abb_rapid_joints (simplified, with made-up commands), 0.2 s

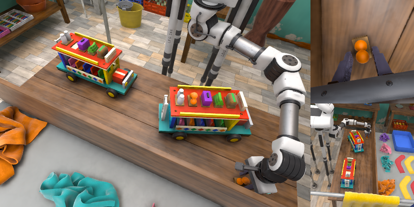R joints -70 90 96 76 89 85 64, 756 322 42, -1 0 -100, -94 -34 1, 39. Torso joints 625. Base. Camera 997 -8 721, -56 -12 -82, -30 95 6
MoveAbsJ [-69.8,89.7,95.6,75.9,88.9,84.9,63.9], v10, fine, tool0;
g_MoveTo 39.0;
Set_torso [624.6];
Set_base [0.0,0.0,0.0];

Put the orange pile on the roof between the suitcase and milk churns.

MoveAbsJ [-69.9,88.7,96.3,76.2,89.9,83.5,63.8], v80, fine, tool0;
